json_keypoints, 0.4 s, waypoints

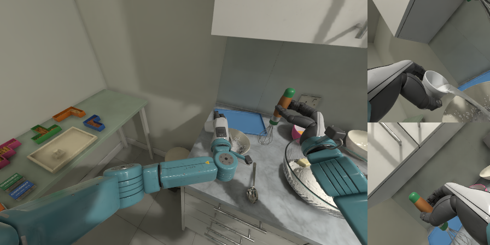R 549 -210 298, 75 66 0, 66 -75 5, 22, tips 16 33 123, 21 70 126, 4 70 126. L 598 -37 142, 78 6 -62, -60 -19 -78, 56, tips 15 -10 125, 21 -82 126, 4 -80 125. Base. Head 12 41. Camera 122 17 558, 74 15 -66, 20 -98 0
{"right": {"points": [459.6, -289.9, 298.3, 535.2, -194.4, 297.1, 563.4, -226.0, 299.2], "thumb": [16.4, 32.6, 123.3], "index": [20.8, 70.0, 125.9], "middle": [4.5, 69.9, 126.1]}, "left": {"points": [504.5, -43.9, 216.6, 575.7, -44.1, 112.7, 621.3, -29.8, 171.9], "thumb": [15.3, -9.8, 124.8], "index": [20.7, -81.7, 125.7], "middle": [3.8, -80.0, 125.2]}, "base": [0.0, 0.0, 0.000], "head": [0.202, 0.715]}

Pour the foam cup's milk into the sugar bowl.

{"right": {"points": [459.2, -289.9, 298.8, 539.7, -199.8, 297.9, 558.1, -220.5, 299.3], "thumb": [19.6, 58.5, 112.4], "index": [20.4, 52.9, 121.4], "middle": [4.0, 59.8, 122.9]}, "left": {"points": [501.8, -69.9, 213.7, 579.5, -46.7, 120.1, 615.1, -46.4, 169.7], "thumb": [15.1, -15.8, 124.5], "index": [20.7, -79.6, 125.6], "middle": [3.9, -77.1, 124.7]}, "base": [0.1, -0.1, 0.000]}
